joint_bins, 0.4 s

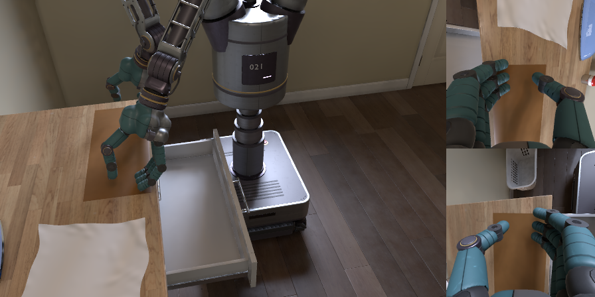R joints 49 30 16 135 -82 56 -42, 261 -549 971, -38 -36 -85, 0 92 -39, 60, tips 0 -45 232, 37 43 234, 0 43 234, -37 42 234. L joints -53 83 -18 63 26 20 120, 697 -560 968, 29 -44 -85, 0 -89 46, 59, tips 0 45 232, 37 -43 235, 0 -42 234, -37 -43 235. Torso joints 229. Camera 1678 -430 1831, -76 13 -63, 19 98 -2

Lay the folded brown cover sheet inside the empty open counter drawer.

128 130 127 127 127 128 129 75 128 128 128 128 128 128 128 128 128 128 128 128 129 129 129 128 128 127 127 75 128 128 128 128 128 128 128 128 128 128 128 128 128
